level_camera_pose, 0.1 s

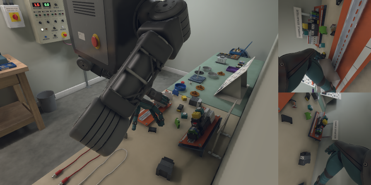R 44 473 515, 16 72 -68, 96 4 28, 96, tips 15 -12 123, 21 106 124, 4 106 125, -13 107 122. L 164 639 953, 47 68 56, -77 1 64, 90, tips 18 6 125, 22 -99 125, 5 -99 126, -12 -100 122. Base. Camera 687, 1 51 86, 100 -2 0
R511618379516572432596504528096t500500500i500500500m500500500r500500500 L541660488547568556423501564090t500500500i500500500m500500500r500500500 B500500500

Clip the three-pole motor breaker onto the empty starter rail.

L541660488547569556423501564096t496508498i500493499m500493500r500492500
